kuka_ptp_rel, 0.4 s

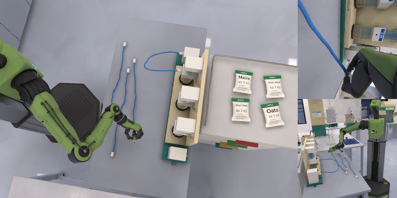R joints -34 70 113 -96 51, 257 -597 90, -52 -66 -54, 79 -61 -1, 4, tips 17 32 107, 18 57 109, 7 45 63, -10 44 56. Torso joints 670. Base. Camera 256 -725 1533, 15 17 -97, 74 -68 -1

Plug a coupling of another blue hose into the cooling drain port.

PTP_REL {A1 6.47, A2 -3.00, A3 -6.40, A4 -0.49, A5 -21.52}
GRIP(0.0)
SET_thumb({thumb_x -0.2, thumb_y 5.9, thumb_z -3.9})
SET_index({index_x 1.1, index_y -5.0, index_z -5.0})
